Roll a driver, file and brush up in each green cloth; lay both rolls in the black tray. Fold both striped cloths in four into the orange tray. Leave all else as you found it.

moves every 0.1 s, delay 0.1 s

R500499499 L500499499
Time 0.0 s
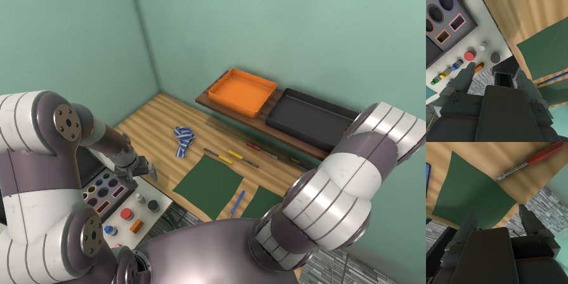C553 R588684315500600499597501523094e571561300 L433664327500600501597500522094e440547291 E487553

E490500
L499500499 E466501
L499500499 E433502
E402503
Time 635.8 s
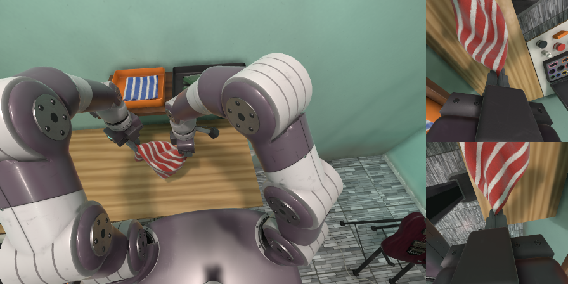C556 R479645334497600503490497599005e518542295 L434637337500600500444500417006e446539282 E494556

hold
hold
hold
hold
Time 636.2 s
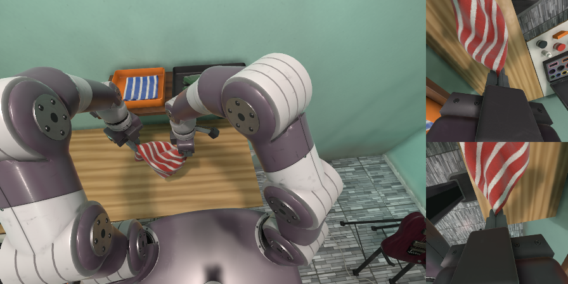C556 R479645334497600503490497599005e518542295 L434637337500600500444500417006e446539282 E494556

hold
hold
hold
hold
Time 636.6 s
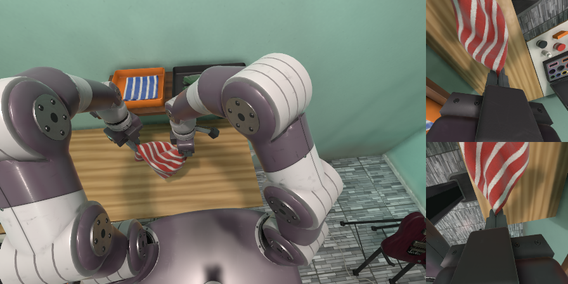C556 R479645334497600503490497599005e518542295 L434637337500600500444500417006e446539282 E494556

hold
hold
hold
R501497499 L501497499
R501492499e499491501 L501491499e500493500
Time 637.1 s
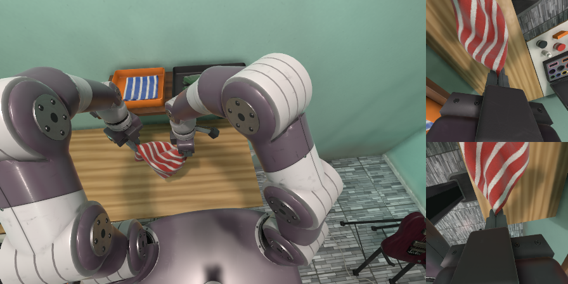C556 R479644334497600503490497599005e518542295 L434637337500600500444500417006e446539282 E494556

R501484499e498483502 L501484499e500484501
R501477499e499477501 L501478498e500477502
R501473499e500475499 L501473498e500476499
R501472499e501475499 L501471499e500476498
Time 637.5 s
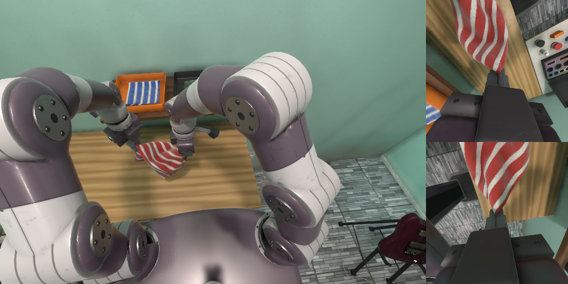C556 R479644334497600503490497599005e518541295 L434637337500600500444500417006e446539281 E494556

R501473499e501477499 L501473499e500477499
R501477499e500479500 L501477499e500478500
R501483499e498481502 L501483499e499480503
R501491499e497487503 L501491499e499487503
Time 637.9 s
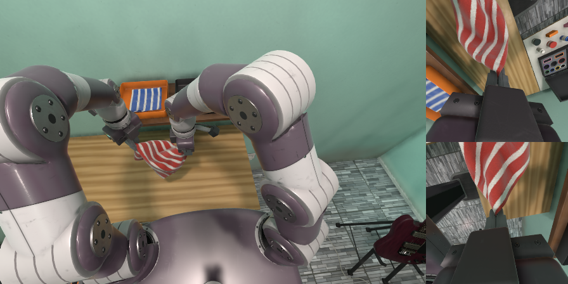C556 R479644335497600503490497599005e518541295 L434636337500600500444500417006e446539282 E494556

hold
hold
hold
hold
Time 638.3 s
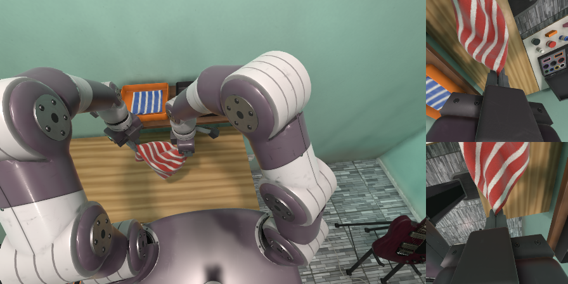C556 R479645335497600503490497599005e518541295 L434637337500600500444500417006e446539282 E494556

hold
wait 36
L501499499500500500511
hold
hold
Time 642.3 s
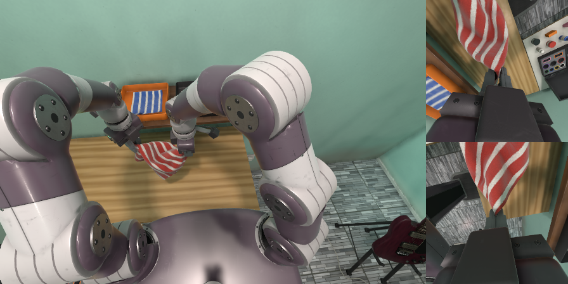C556 R479645335497600503490497599005e518541295 L434637337500600500444500417017e446539282 E494556

hold
L501499498500500500516
hold
hold
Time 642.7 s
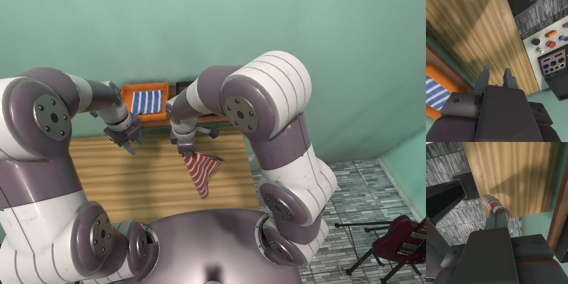C556 R479645335497600503490497599005e518541295 L434637337500600500444500417033e446539282 E494556

hold
L501499499500500500517
hold
hold
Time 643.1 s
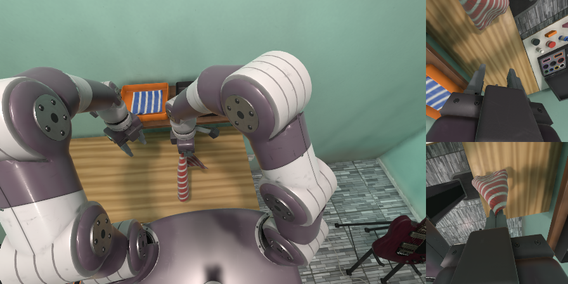C556 R479645335497600503490497599005e518541295 L434637337500600500444500417050e446539282 E494556

hold
L496498498500500500510
L483496497
L477499497502498501500
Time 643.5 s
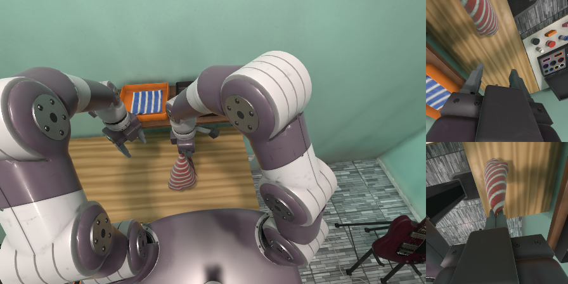C556 R479645335497600503490497599005e517541295 L431637336500600500444500417060e445539282 E494556

L483510498507492502500
R502499498 L491519499511488503500
R506499498 L495521500512487503500
R508498499 L496521501513487503500
